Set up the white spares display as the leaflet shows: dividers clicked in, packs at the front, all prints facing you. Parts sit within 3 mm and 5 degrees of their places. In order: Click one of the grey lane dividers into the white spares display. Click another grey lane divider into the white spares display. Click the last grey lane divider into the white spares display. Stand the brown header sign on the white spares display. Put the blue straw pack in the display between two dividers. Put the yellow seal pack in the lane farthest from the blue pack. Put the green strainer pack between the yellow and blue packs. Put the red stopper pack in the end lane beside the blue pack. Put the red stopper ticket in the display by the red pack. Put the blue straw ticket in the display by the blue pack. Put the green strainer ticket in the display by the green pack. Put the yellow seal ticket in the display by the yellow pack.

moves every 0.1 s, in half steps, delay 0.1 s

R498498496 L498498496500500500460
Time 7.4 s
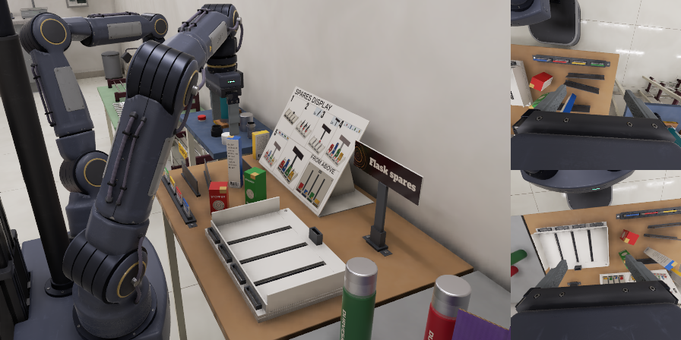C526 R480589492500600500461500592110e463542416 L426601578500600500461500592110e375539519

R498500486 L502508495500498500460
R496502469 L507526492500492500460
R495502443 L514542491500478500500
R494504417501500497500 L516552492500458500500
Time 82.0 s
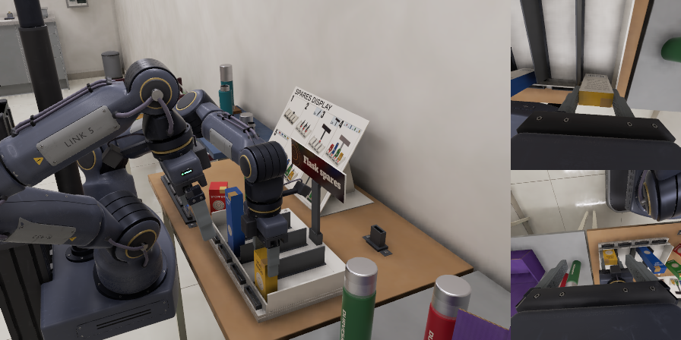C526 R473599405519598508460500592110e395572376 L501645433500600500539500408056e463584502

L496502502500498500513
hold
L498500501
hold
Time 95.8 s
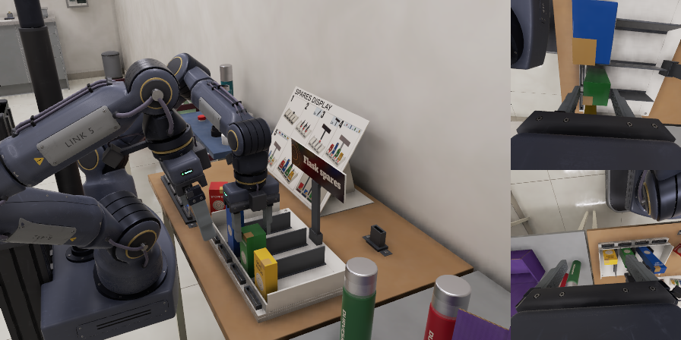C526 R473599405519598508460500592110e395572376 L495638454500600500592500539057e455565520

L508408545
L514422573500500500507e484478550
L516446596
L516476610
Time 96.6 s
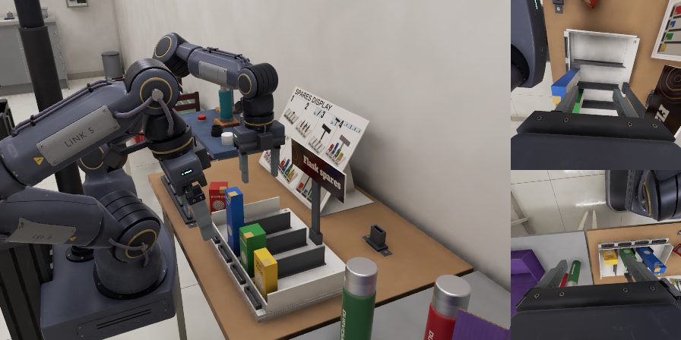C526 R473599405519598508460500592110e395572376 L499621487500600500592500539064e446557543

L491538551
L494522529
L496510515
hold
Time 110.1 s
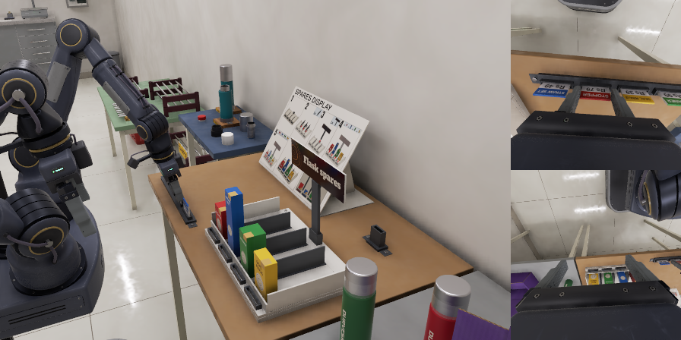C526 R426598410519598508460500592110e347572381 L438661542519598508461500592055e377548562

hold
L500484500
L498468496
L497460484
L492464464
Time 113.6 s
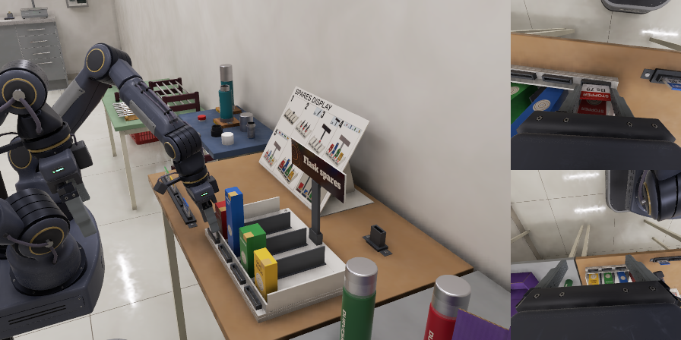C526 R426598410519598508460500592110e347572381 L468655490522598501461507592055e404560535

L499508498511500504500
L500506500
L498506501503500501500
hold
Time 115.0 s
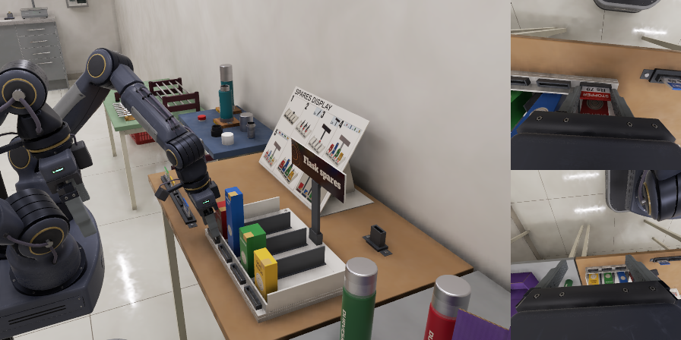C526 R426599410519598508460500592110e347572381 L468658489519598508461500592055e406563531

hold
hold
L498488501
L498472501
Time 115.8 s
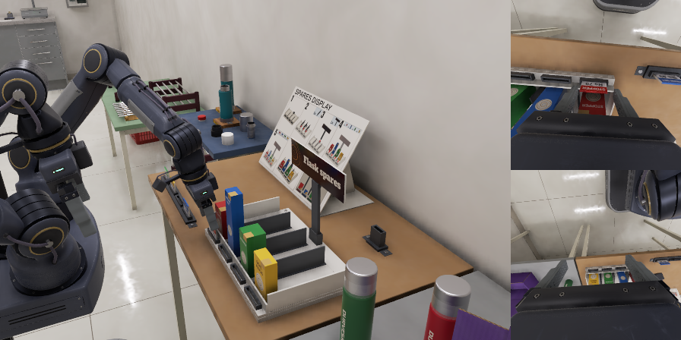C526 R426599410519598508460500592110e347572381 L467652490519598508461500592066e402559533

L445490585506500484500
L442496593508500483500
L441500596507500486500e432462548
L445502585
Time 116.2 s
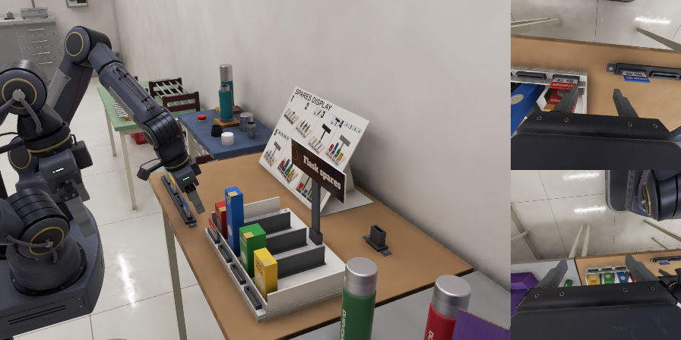C526 R426599410519598508460500592110e347572381 L456649508529595512461501592066e389549541

L457506569
L471512547
L485512525
L494510511
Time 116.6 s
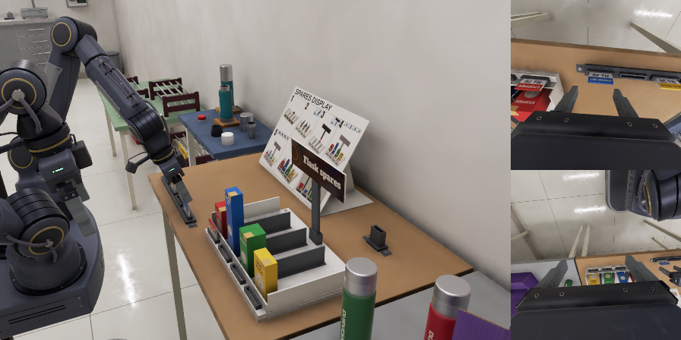C526 R426598410519598508460500592110e347572381 L447650521532594513461501592066e379545550

L497506504
hold
hold
L500500500
hold
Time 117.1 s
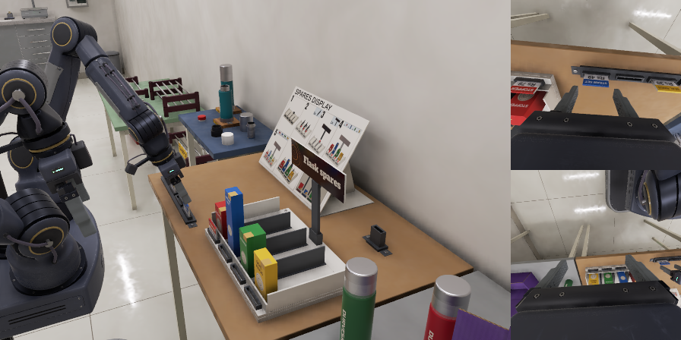C526 R426598410519598508460500592110e347572381 L446652524532594513461501592066e379545550

hold
hold
L498510501
L498522501
L498528501502500499500
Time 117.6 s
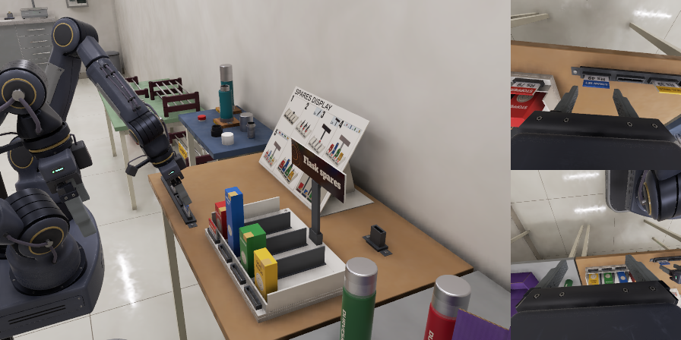C526 R426598410519598508460500592110e347572381 L446654523532594513461501592066e380545549

L500528500
L498524501
L498518501
L498512501
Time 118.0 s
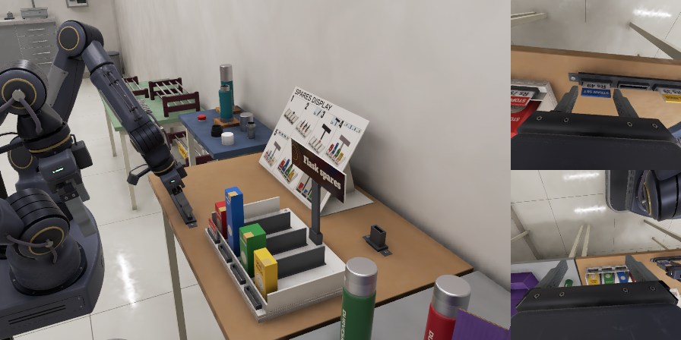C526 R426599410519598508460500592110e347572381 L446659523532594514461500592066e384547547

hold
hold
L498500501500500500487
hold
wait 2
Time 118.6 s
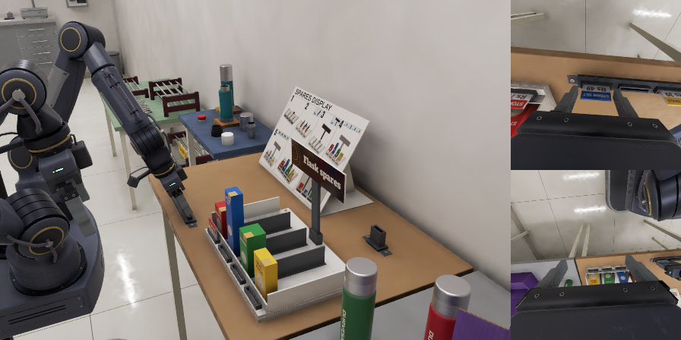C526 R426599410519598508460500592110e347572381 L446661523532594514461500592066e385547546

hold
hold
L498498501500500500497
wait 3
L499486503
L500474500
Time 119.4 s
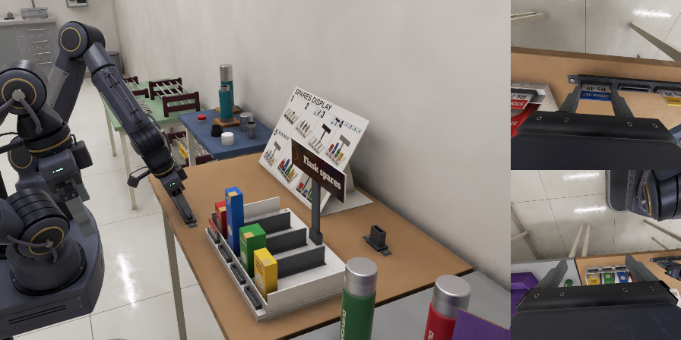C526 R426599410519598508460500592110e347572381 L446661523532594514461500592055e385547546

L506470484
L514472465
L527476439
L534480418499500498500
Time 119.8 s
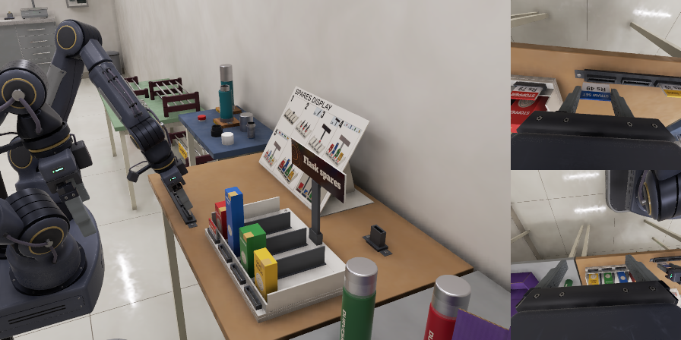C526 R426598410519598508460500592110e347572381 L448655520532594514461500592055e384546546

L537484401495500498500
L537486396492500497500
L538488394489500496500e537524456
L543490394489500494500e539528455
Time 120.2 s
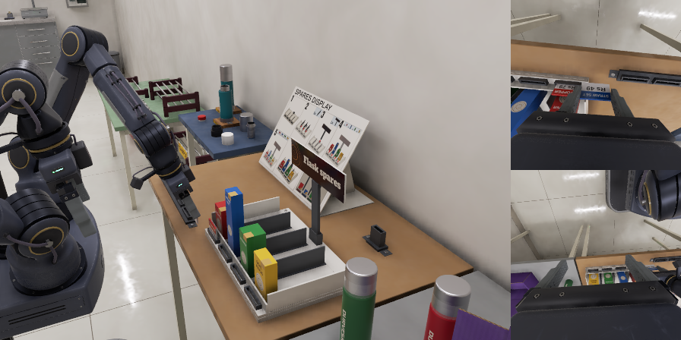C526 R426599410519598508460500592110e347572381 L456651499532594511461503592055e391550536

L552492405491500495500
L562492416
L563496431
L558500449
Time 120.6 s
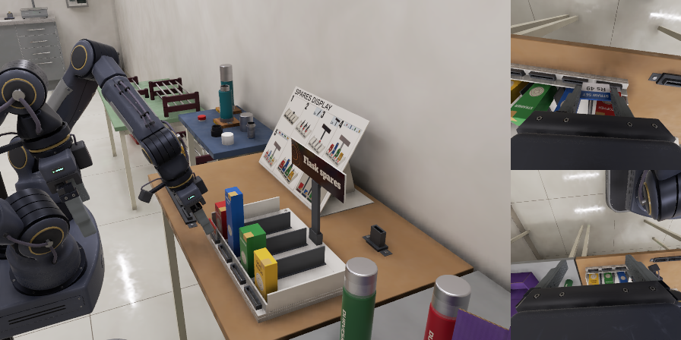C526 R426598410519598508460500592110e347572381 L467650478535594506461509591055e400557525

L537510471
L520518486
L505516497
L500508500
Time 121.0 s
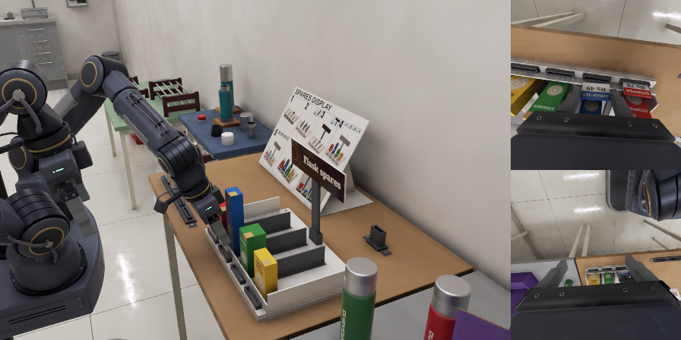C526 R426599410519598508460500592110e347572381 L476651470535594506461509591055e406565518

hold
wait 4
L499498503
hold
hold
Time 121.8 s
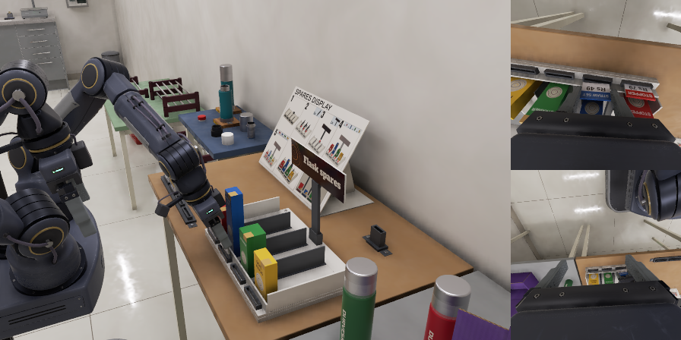C526 R426599410519598508460500592110e347572381 L477653470535593506461509592055e406565517

hold
L496500502
hold
L496502502499500503500
L498504501
L498504501500500500500
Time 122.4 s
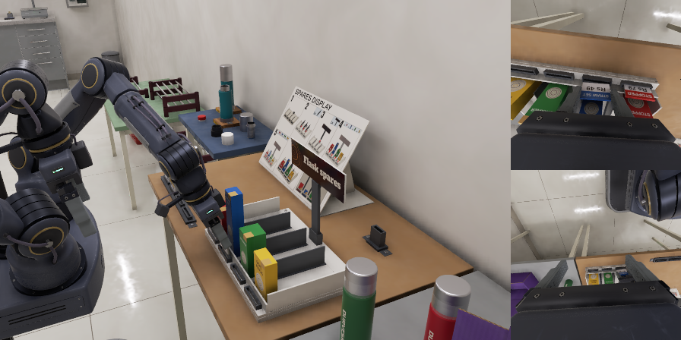C526 R426599410519598508460500592110e347572381 L476654470534594505461509591055e406566518

L498504501
L496504502
L497506504503500501500
L497506504505500502500
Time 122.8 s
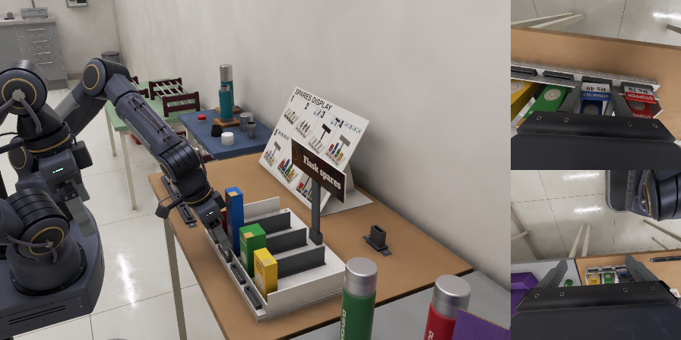C526 R426599410519598508460500592110e347572381 L476655470534594505461509592055e407566517

L497506499511500504500
L497506499511500504500
L497508499508500503500
L498506501
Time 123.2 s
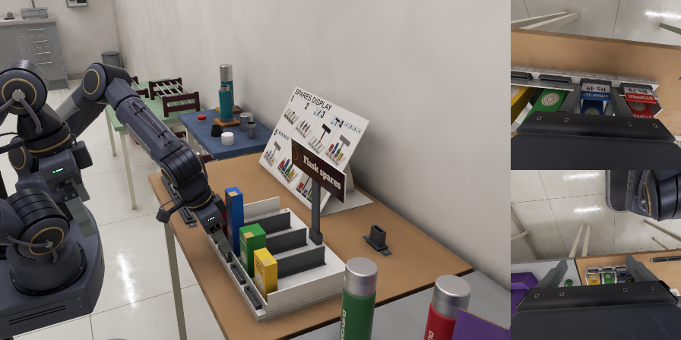C526 R426599410519598508460500592110e347572381 L476657470532594511461502592055e408568514

L498504501
L498502501
hold
L498500501
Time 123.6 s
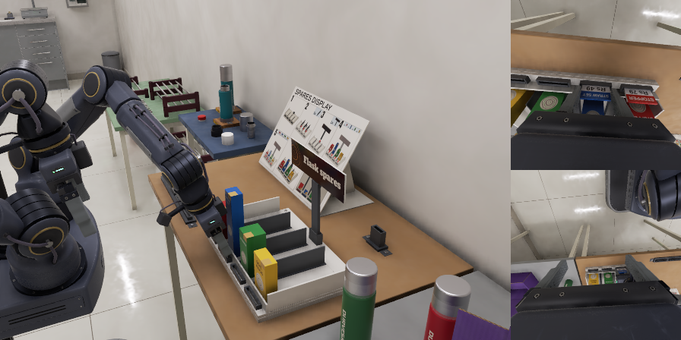C526 R426599410519598508460500592110e347572381 L476658470531594513461501592055e408569513

hold
hold
L498500501500500500511
hold
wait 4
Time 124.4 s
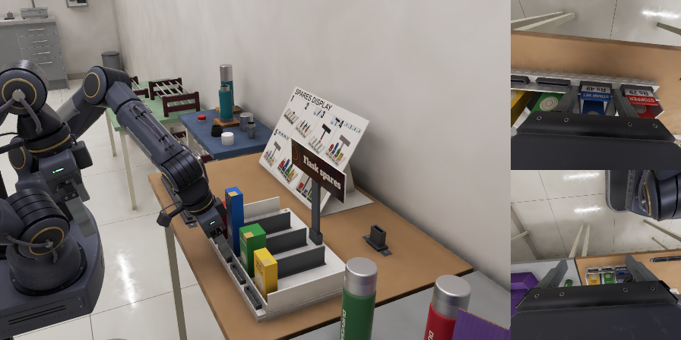C526 R426599410519598508460500592110e347572381 L476658470531594513461500592066e408569513

L498488501
L498470501
L493452508
L483438521
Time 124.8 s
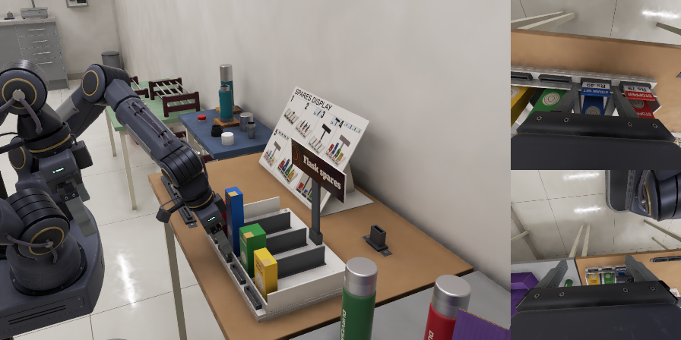C526 R426599410519598508460500592110e347572381 L476654470531594513461500592066e408568513

R497502512500500500460 L470430540e470454545
R498506528500500500460 L462420560
R498514552500500500460 L461416578
R497522579 L466420587
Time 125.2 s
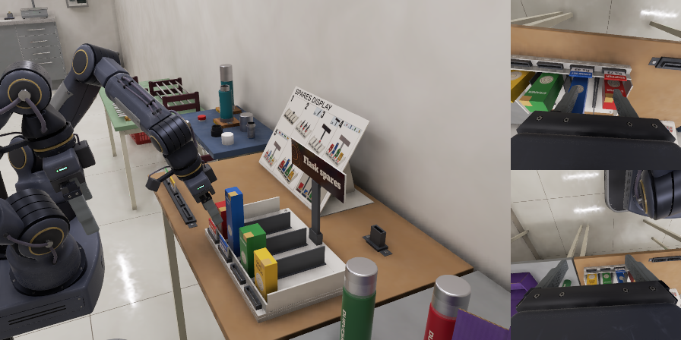C526 R426599413519598508460500592109e348572381 L471640478532594513461501592066e400558523

R498528598500500500473 L474422594
R496530610 L480424598
R496532614e545458516 L484428598
R497532616e556454520 L485428600
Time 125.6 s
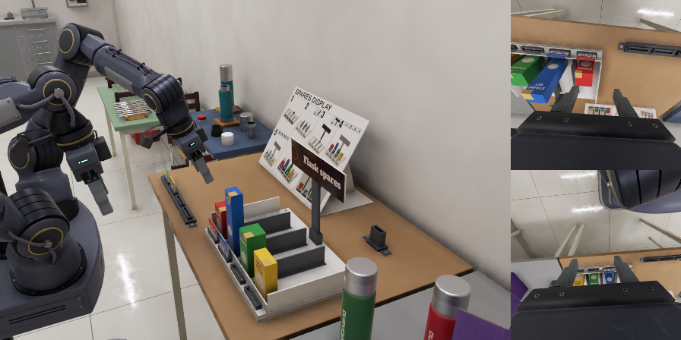C526 R425606436518598508461500592067e352565385 L465621500532594513461501592066e388548538

R497532616e565448529 L487428599
R496532614 L487428599
R496532619502500499500 L485422600
R496532619 L485422595
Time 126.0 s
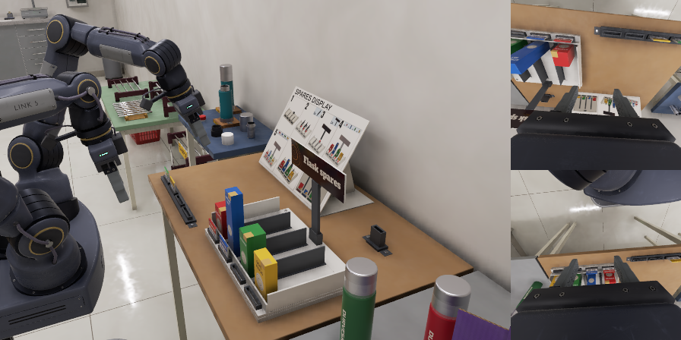C526 R425614461518598507461500592067e366553392 L462605522532594513461501592066e376544550

R495530617 L486422593
R494530620 L486416593
R494530620 L485414591
R495530617 L484416589
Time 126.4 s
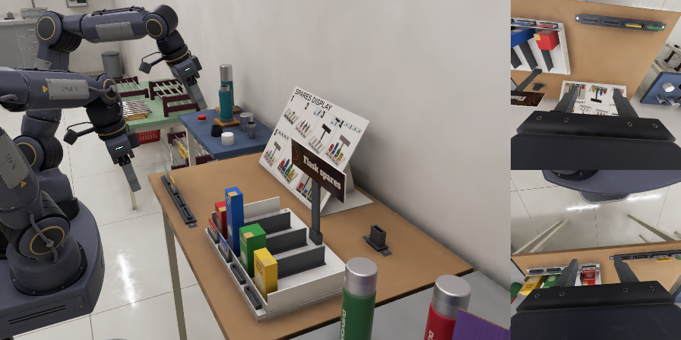C526 R425621486519598507461500592067e388542407 L460588542532594513461501592066e367542557

R495530617 L484420583
R493530618 L486424573
R493530618 L489440556
R495532617 L493460537
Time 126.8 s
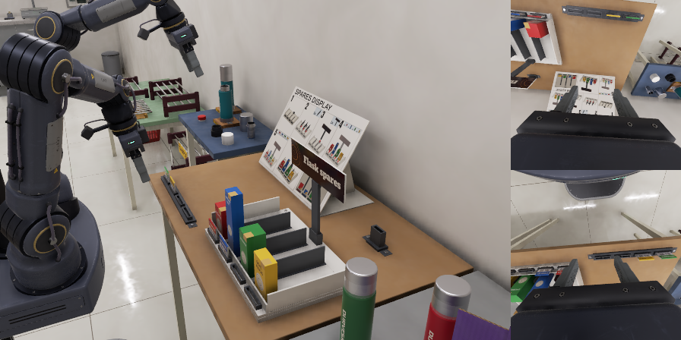C526 R424628511518598508461500592067e408540431 L457571560532594512461501592066e365542559

R497532616 L495478518
R497532616
R498532614501500497500 L497498499
R498534614
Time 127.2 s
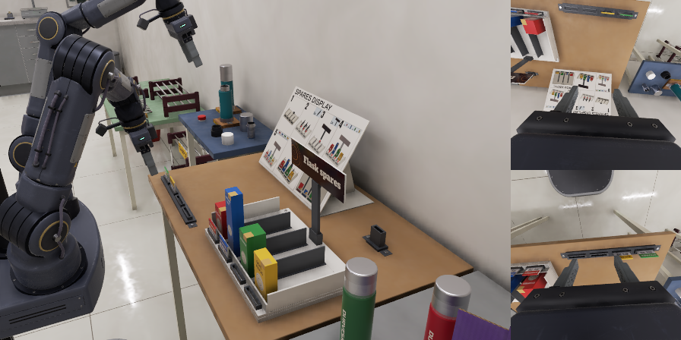C526 R423634533518598508461500592067e418544458 L456567564531594513461501592066e366543560

R497534616
R498536618
R499534611
R499534606
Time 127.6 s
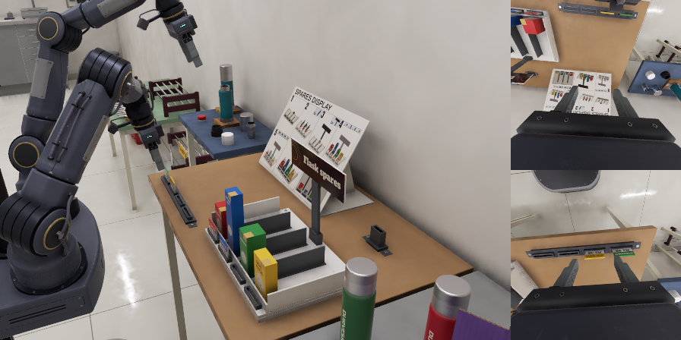C526 R422643561519598507461501592067e419555482 L456567564531594513461501592066e366543560

R500532589
R500530562
R501524535
R501514513
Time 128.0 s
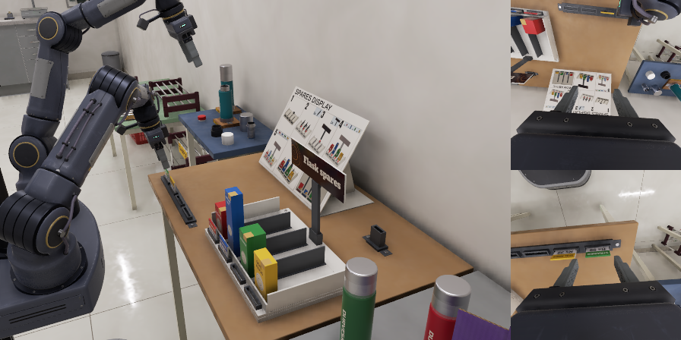C526 R422651578519598507461501592067e416568499 L456567564531594513461501592066e366543560

R501506502
hold
hold
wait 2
R498498496
